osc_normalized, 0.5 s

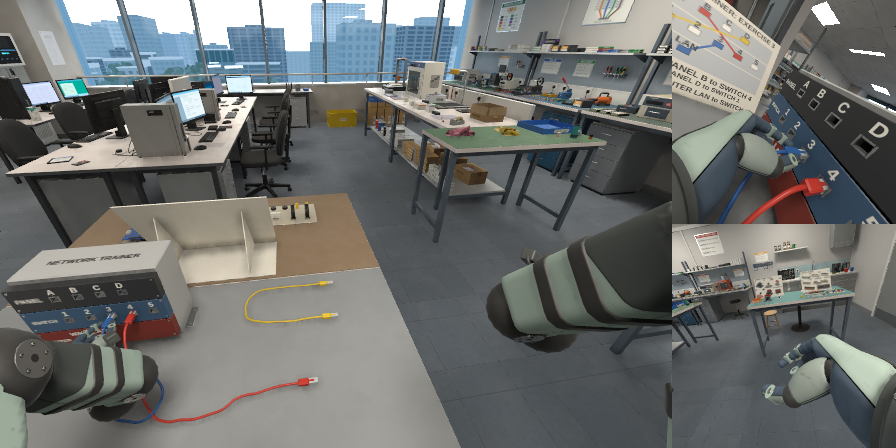R 450 -465 1127, 77 -31 -56, -38 -93 -1, 19, tips 13 17 104, 13 61 105, 5 36 62, -8 34 56. L 649 409 998, 99 0 -11, 0 -100 1, 3, tips 12 -29 104, 14 -50 105, 6 -38 53, -8 -37 47. Base. Camera 142 -15 1517, 84 -15 -52, -17 -99 0

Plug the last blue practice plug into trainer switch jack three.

[-0.005, -0.001, 0.002, 0.000, 0.000, 0.000, 0.52, 0.000, 0.000, 0.000, 0.000, 0.000, 0.000, 0.000, 0.000, 0.000, 0.000, 0.000, 0.000, 0.056, -0.010, 0.001, -0.011, -0.003, -0.004, 1.00, 0.020, -0.106, -0.072, 0.024, 0.103, -0.077, -0.006, -0.001, -0.004, 0.000, 0.007, 0.004, 0.000, 0.000, 0.000]
